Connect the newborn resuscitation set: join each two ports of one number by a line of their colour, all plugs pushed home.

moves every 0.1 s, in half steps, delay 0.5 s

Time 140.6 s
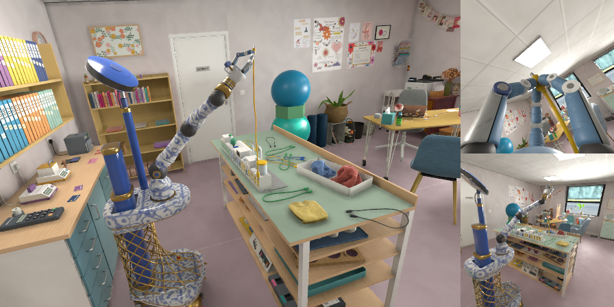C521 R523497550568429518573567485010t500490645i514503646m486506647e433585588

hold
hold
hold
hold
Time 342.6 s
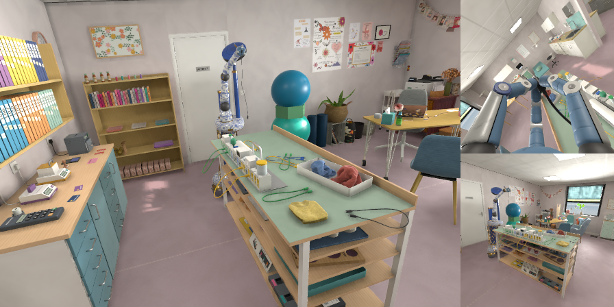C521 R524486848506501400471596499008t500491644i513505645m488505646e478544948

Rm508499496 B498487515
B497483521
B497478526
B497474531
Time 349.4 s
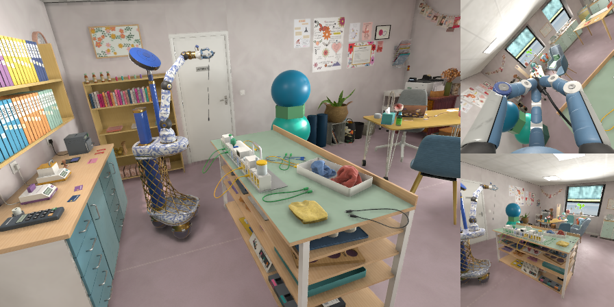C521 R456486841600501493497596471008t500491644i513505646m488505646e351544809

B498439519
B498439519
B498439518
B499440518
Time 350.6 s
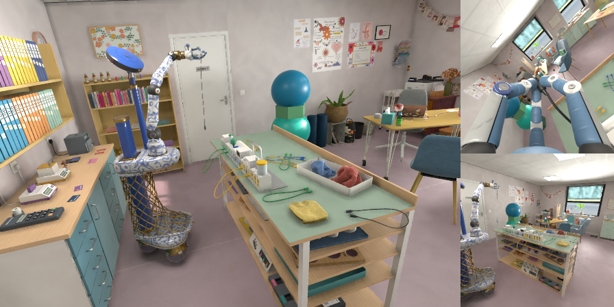C521 R444486783600501510502596471008t500491644i513505646m488505646e346544733

B498452514
B498454513
B498457513
B499459513
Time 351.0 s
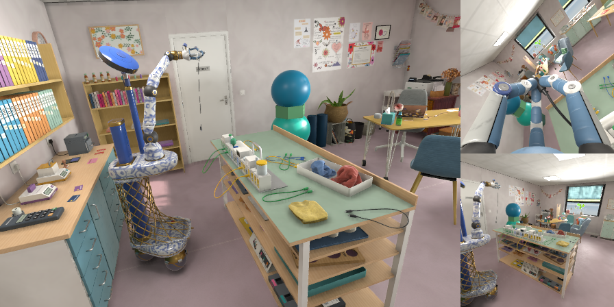C521 R443486765599501515503596472008t500491644i513505646m488505646e347544710

B499461512
B499463511
B498465510
B499468509
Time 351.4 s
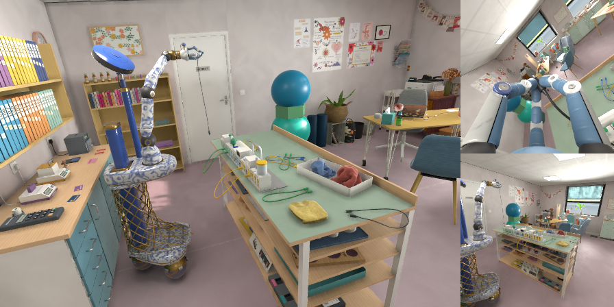C521 R442486751598501519504596472008t500491644i513505646m488505646e349544690

B499471509
B499474508
B499477507
B499479506
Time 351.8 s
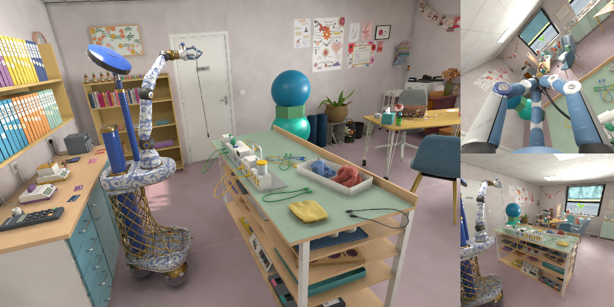C521 R442486738597501522505596472008t500491644i513505646m488505646e351544674

Ri493499497 B499482506
B499485505
B500488503
B500491502
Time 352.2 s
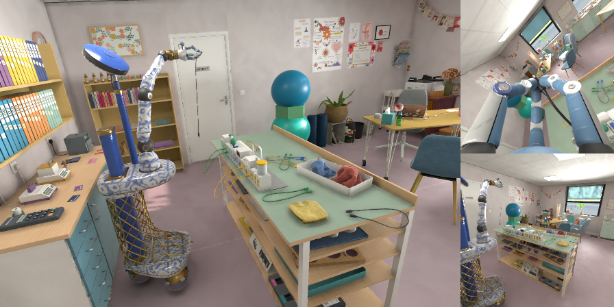C521 R442486727597501525506596472008t500491644i513505646m488505646e353544662

Rm508499496 B500494502
hold
hold
hold
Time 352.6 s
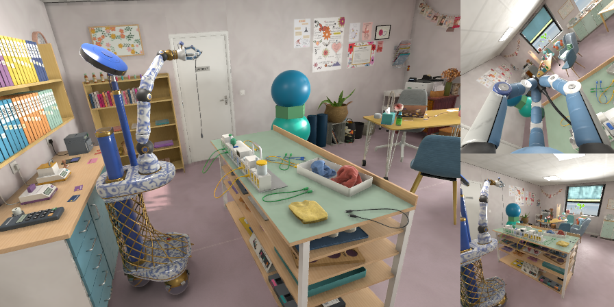C521 R442486721596501527507596472008t500491644i513505646m488505646e355544655

hold
hold
hold
hold
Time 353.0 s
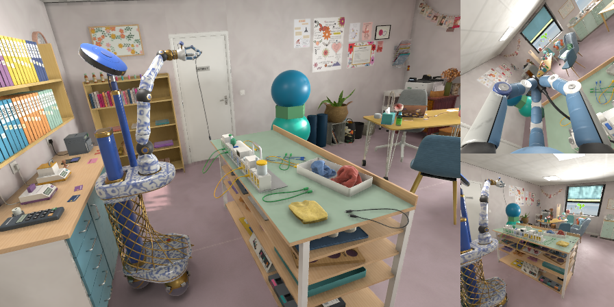C521 R443486719596501528507596472008t500491644i513505646m488505645e355544652

hold
hold
hold
hold
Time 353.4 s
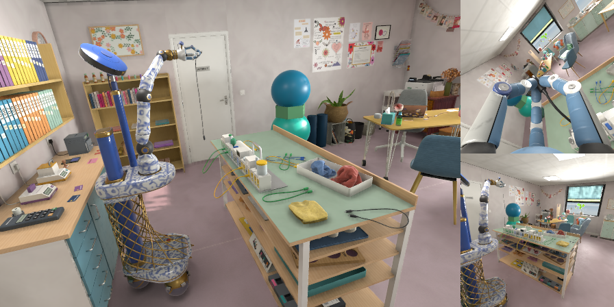C521 R443486719596501528507596472008t500491644i513505646m488505645e355544652

Rm508500497
hold
hold
Ri493498497m507498497
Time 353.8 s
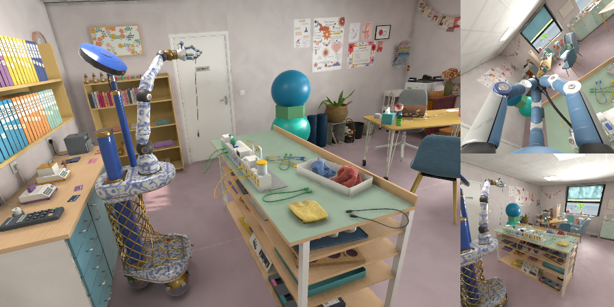C521 R443486719596501528507596472008t500491644i513505646m488505645e355544652

hold
hold
hold
hold
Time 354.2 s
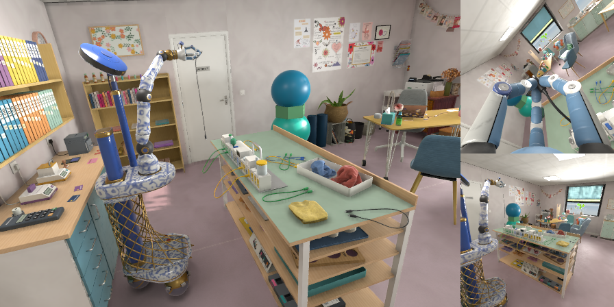C521 R443486719596501528507596472008t500491644i513505646m488505645e355544652

hold
hold
hold
hold
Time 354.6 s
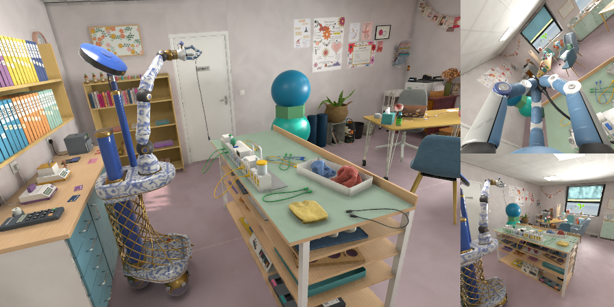C521 R443486719596501528507596472008t500491644i513505646m488505645e355544652

hold
hold
hold
hold
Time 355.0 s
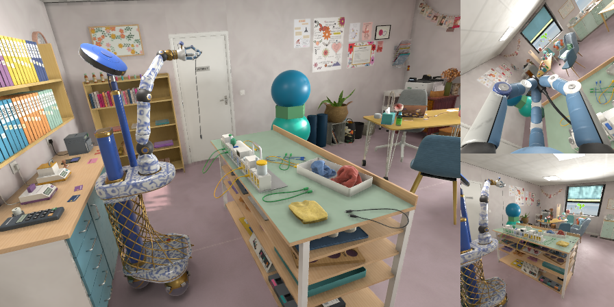C521 R443486719596501528507596472008t500491644i513505646m488505645e355544652

hold
hold
hold
hold
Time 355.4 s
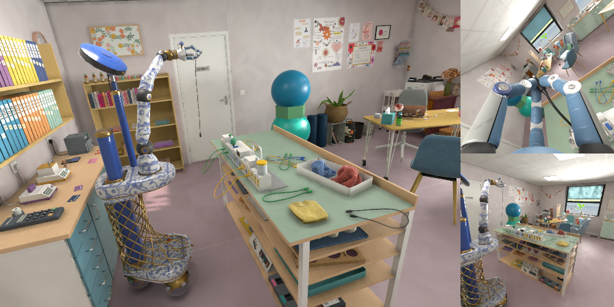C521 R443486719596501528507596472008t500491644i513505646m488505645e355544652

hold
hold
Rm508499497
hold
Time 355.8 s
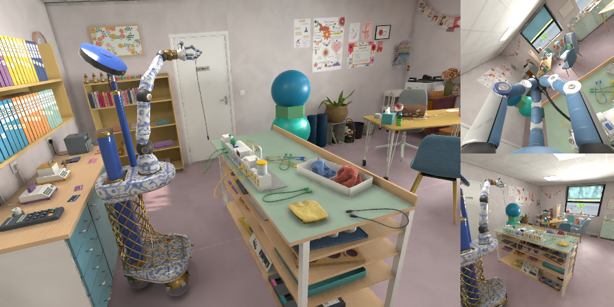C521 R443486719596501528507596472008t500491644i513505646m488505645e355544652

hold
hold
hold
hold
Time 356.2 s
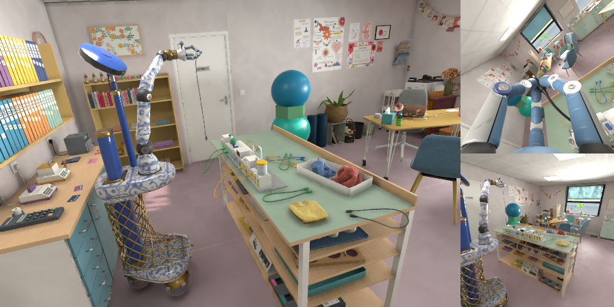C521 R443486719596501528507596472008t500491644i513505646m488505645e355544652

hold
hold
hold
hold
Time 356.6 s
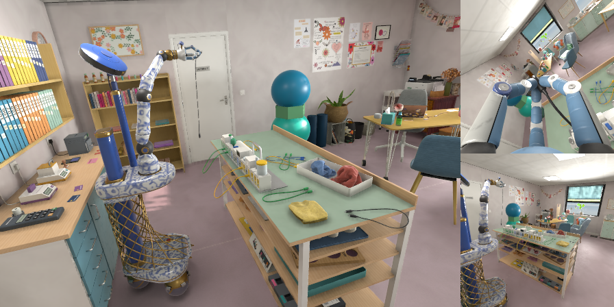C521 R443486719596501528507596472008t500491644i513505646m488505646e355544652

hold
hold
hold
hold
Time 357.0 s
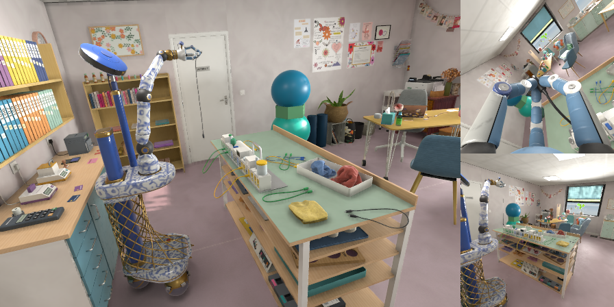C521 R443486719596501528507596472008t500491644i513505646m488505646e355544652

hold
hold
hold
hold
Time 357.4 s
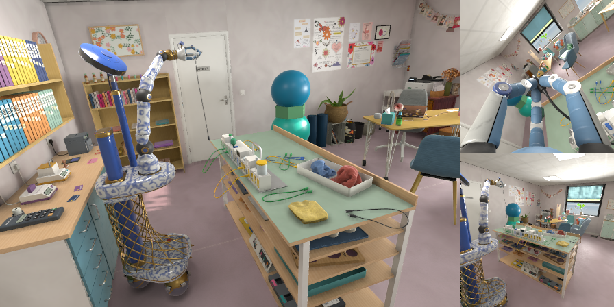C521 R443486719596501528507596472008t500491644i513505646m488505646e355544652

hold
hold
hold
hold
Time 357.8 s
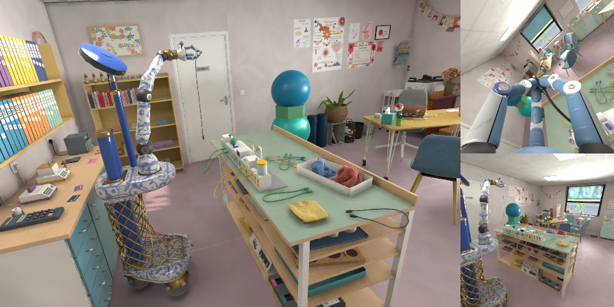C521 R443486719596501528507596472008t500491644i513505646m488505646e355544652

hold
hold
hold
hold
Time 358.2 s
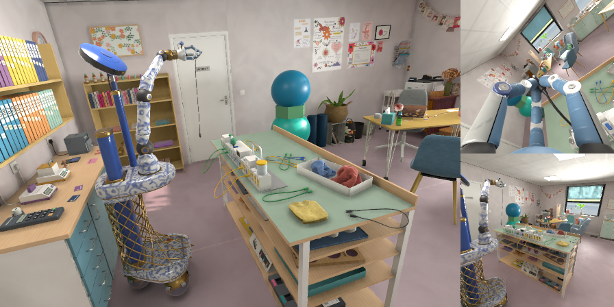C521 R443486719596501528507596472008t500491644i513505646m488505646e355544652

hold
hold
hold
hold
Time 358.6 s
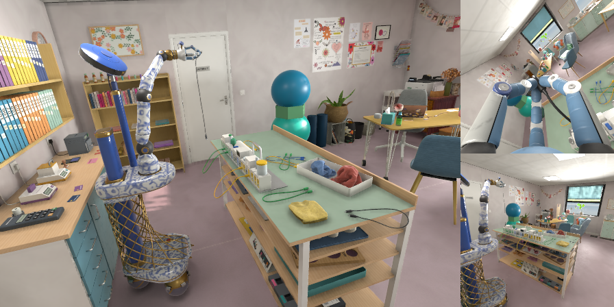C521 R443486719596501528507596472008t500491644i513505646m488505646e355544652

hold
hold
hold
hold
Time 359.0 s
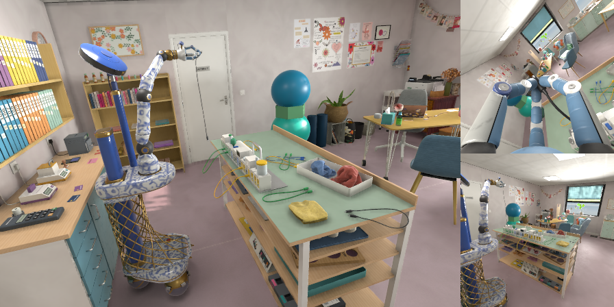C521 R443486719596501528507596472008t500491644i513505646m488505646e355544652

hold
Rm508500497
hold
hold
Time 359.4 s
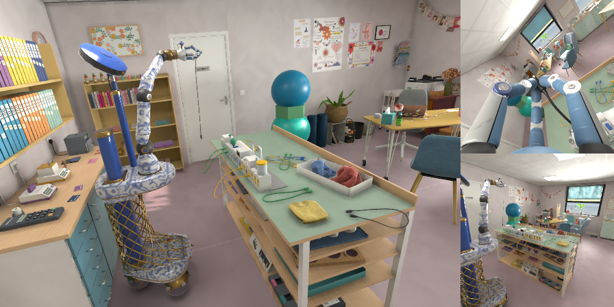C521 R443486719596501528507596472008t500491644i513505646m488505646e355544652

Rm507497497
hold
hold
Rm507499497
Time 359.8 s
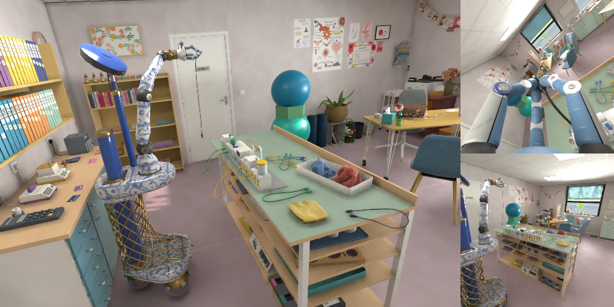C521 R443486719596501528507596472008t500491644i513505646m488505646e355544652

hold
hold
hold
hold
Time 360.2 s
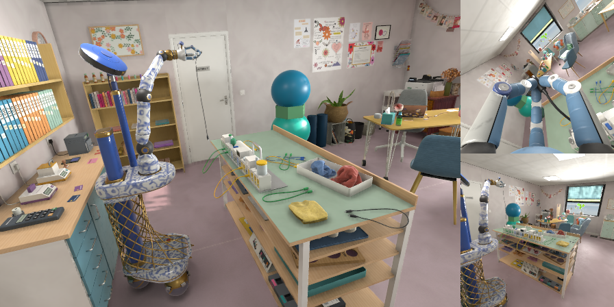C521 R443486719596501528507596472008t500491644i513505646m488505646e355544652

hold
hold
hold
hold
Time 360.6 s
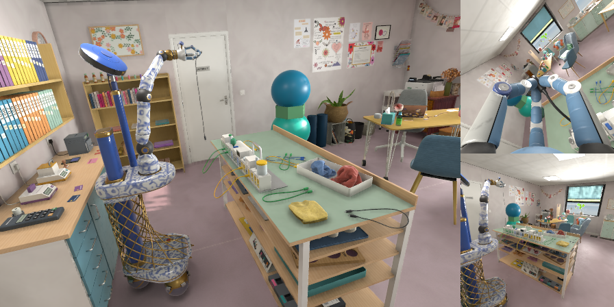C521 R443486719596501528507596472008t500491644i513505646m488505646e355544652

hold
hold
hold
hold
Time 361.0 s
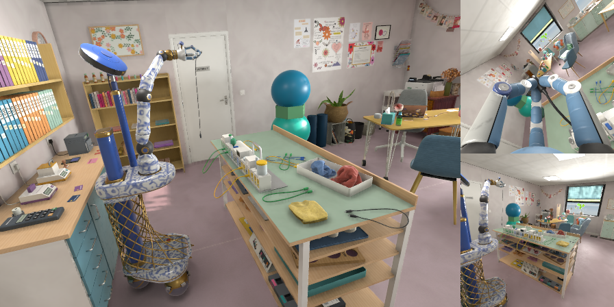C521 R443486719596501528507596472008t500491644i513505646m488505646e355544652

hold
hold
Ri493498497
hold
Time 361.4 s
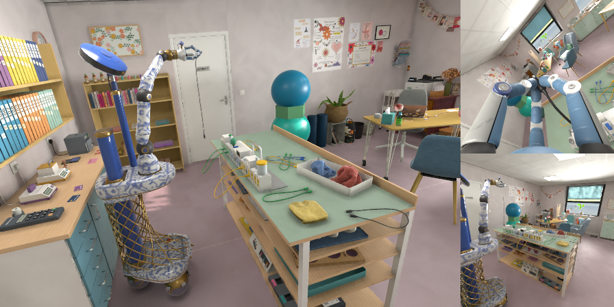C521 R443486719596501528507596472008t500491644i513505646m488505646e355544652

Rm508500497
hold
hold
hold
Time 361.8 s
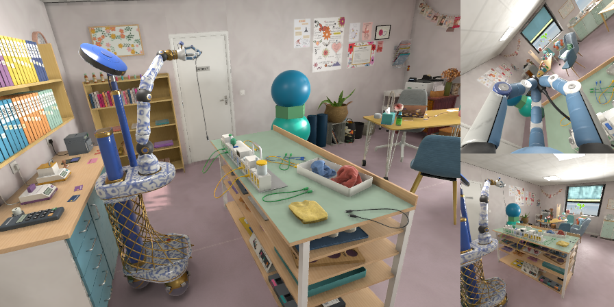C521 R443486719596501528507596472008t500491644i513505646m488505646e355544652

Rm507498497
hold
hold
hold
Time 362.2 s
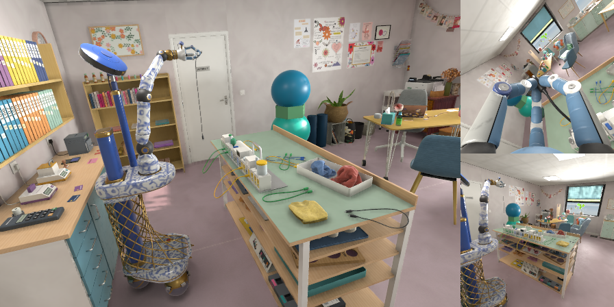C521 R443486719596501528507596472008t500491644i513505646m488505646e355544652

hold
hold
hold
hold
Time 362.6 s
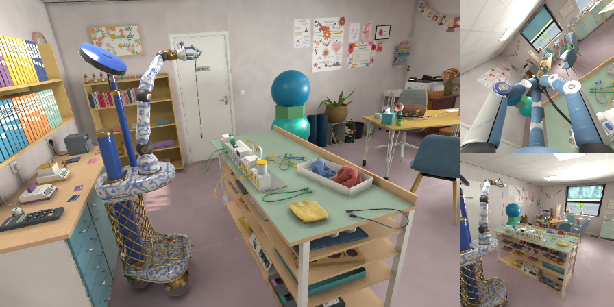C521 R443486719596501528507596472008t500491644i513505646m488505646e355544652

hold
hold
hold
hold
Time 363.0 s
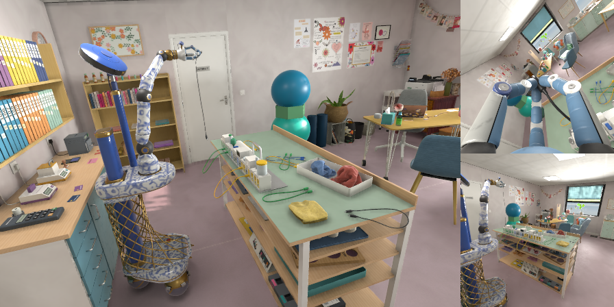C521 R443486719596501528507596472008t500491644i513505646m488505646e355544652

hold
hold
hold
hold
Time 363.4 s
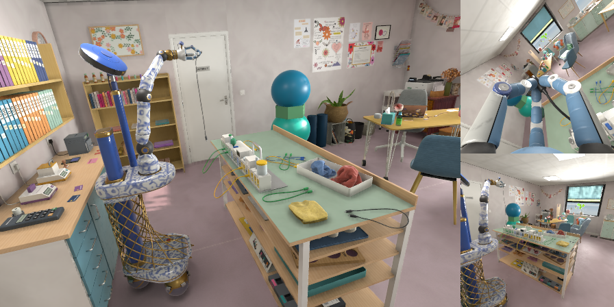C521 R443486719596501528507596472008t500491644i513505646m488505646e355544652

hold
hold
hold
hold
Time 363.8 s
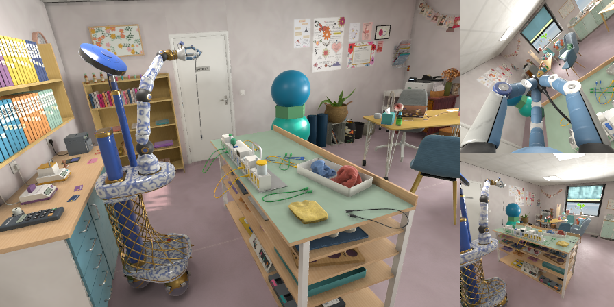C521 R443486719596501528507596472008t500491644i513505646m488505646e355544652

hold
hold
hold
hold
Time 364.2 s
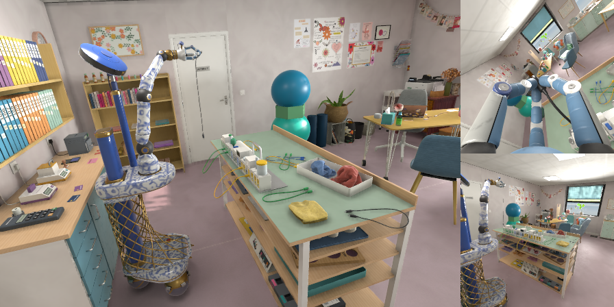C521 R443486719596501528507596472008t500491644i513505646m488505646e355544652

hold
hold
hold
Rm508499497
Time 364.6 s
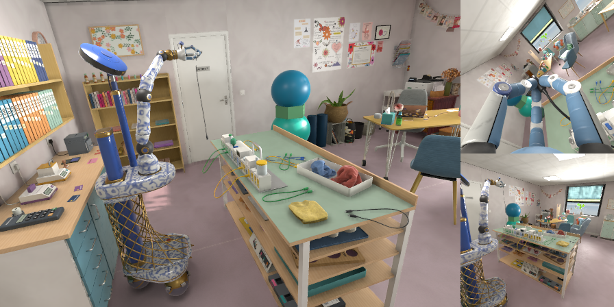C521 R443486719596501528507596472008t500491644i513505646m488505646e355544652

hold
hold
hold
hold
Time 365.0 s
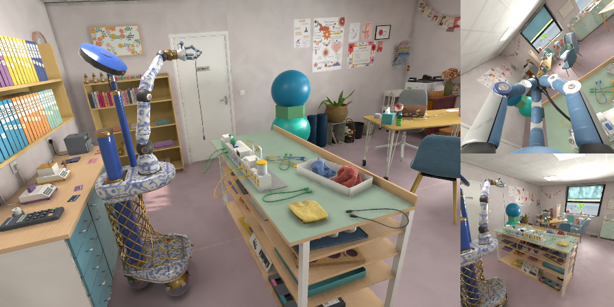C521 R443486719596501528507596472008t500491644i513505646m488505646e355544652

hold
hold
R507526495492506501500
R516556489482514501500
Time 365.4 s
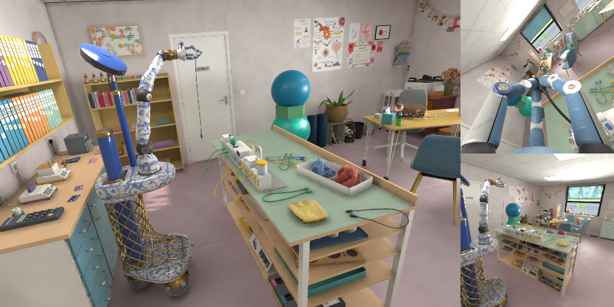C521 R443486719596501528507596472008t500491644i513505646m488505646e355544652

R525582480474522500500
R533602476470526503500m508499496
R534610474468524503500
R536614472470522503500
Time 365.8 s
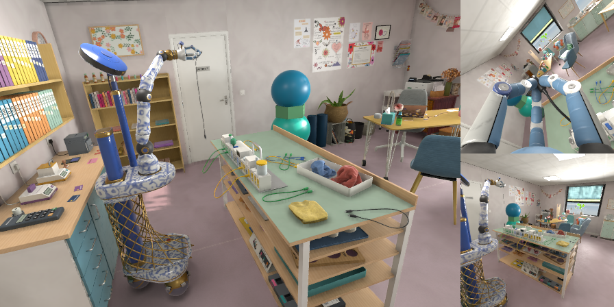C521 R443486719596501528507596472008t500491644i513505646m488505646e355544652

R534614472472520505500
R534612472473516507500m507499497
R534612472475514508500
R534612472479512508500
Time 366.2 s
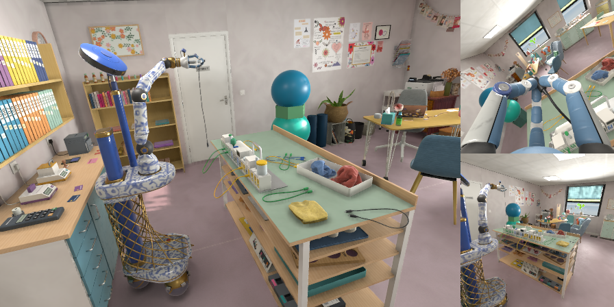C521 R447500716599504515503590457008t500491644i513505646m488505646e349543648

R534614472481508507500
R534614472483506509500
R532612470484504511500
R532612472486502512500
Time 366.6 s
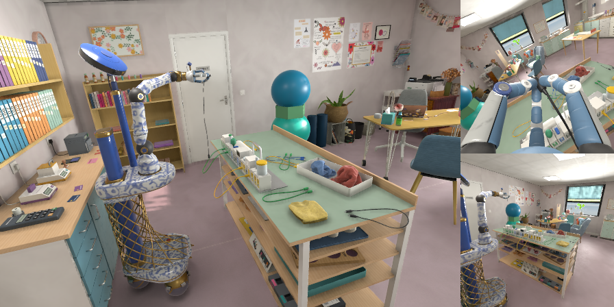C521 R456529708600508497492577437008t500491644i513505646m488505646e345542647

R527612477490500514500
R520612485494500513500
R513610494496498515500
R510612500499496516500
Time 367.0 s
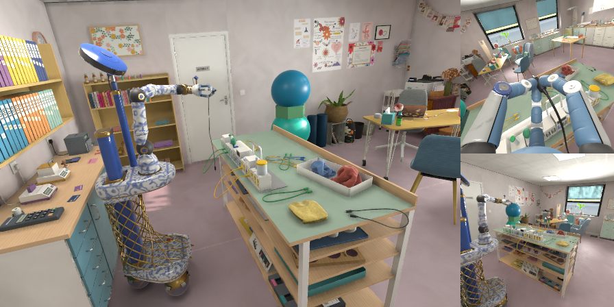C521 R463554701599511489484566427008t500491644i513505646m488505646e348542647

R511612502503496516500
R511610504505496515500
R513610506507496517500
R513610504511496518500e559518502
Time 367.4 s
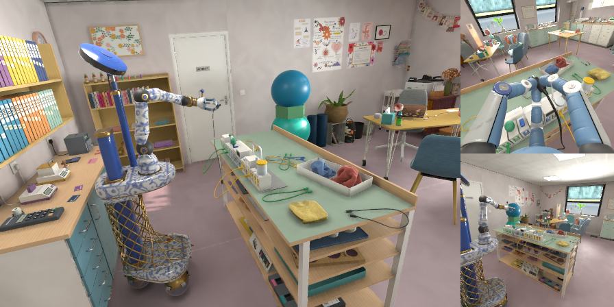C521 R468576696597518487479559422008t500491644i513505646m488505646e354543648

R512610502513496520500
R514608502517498519500
R514610502519500519500m507500497
R514610500521502519500
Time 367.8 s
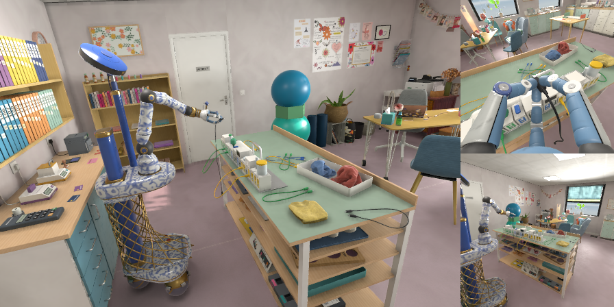C521 R471604697595530490474556422008t500491644i513505646m488505646e364545650

R515610495525504518500
R515610495527506518500
R516610497525508518500
R515608495525510516500
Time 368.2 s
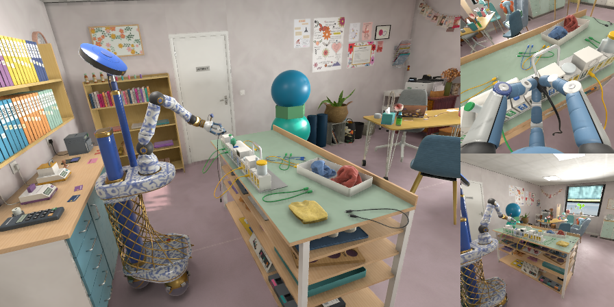C521 R474628697590544495467560427008t500491644i513505646m488505646e377550651

R515608495522510513500
R513604496518508509500
R510582498513506506500e553562489
R506556499509504505500
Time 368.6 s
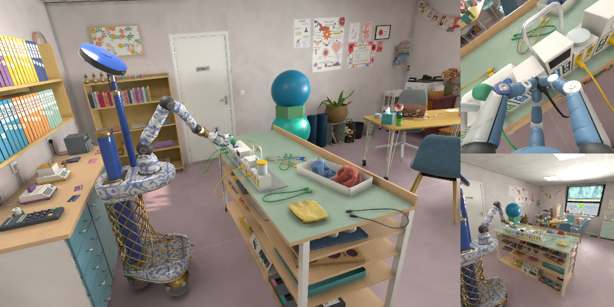C521 R477653697583556502456568441008t500491644i513505646m488506646e393559651

R504526499505502503500m507499497
hold
hold
hold
